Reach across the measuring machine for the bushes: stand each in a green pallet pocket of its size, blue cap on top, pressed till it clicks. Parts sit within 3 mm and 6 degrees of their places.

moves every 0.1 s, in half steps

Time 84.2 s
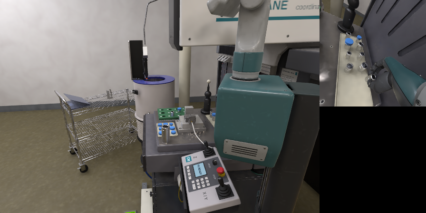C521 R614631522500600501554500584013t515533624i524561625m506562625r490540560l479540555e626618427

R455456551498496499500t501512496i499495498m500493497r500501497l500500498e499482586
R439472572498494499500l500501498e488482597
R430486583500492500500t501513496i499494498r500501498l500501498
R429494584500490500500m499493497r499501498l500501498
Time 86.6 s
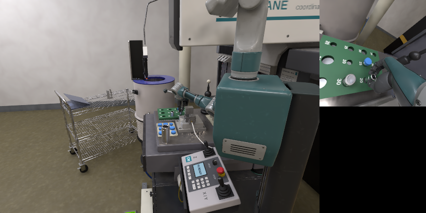C521 R536638578500600500543500590012t516534623i524561624m506562625r490543556l478541551e576599489

hold
R501498496
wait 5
R504496495
hold
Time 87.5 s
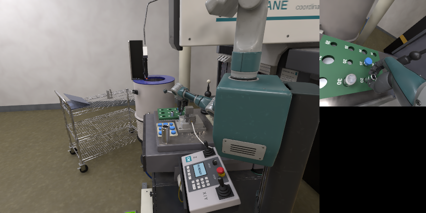C521 R535638578500600500543500590012t516534623i524561624m506562625r490543556l478541551e577600489

R504496495
hold
hold
R502504497501500498500
R501508496502500497500
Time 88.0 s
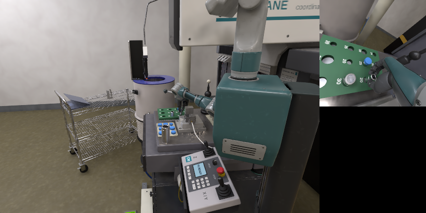C521 R536638578500600501543499590012t516534623i524561624m506562625r490543556l478541551e577600488

R501512496502500497500
R501510496
R502512497
R502514497
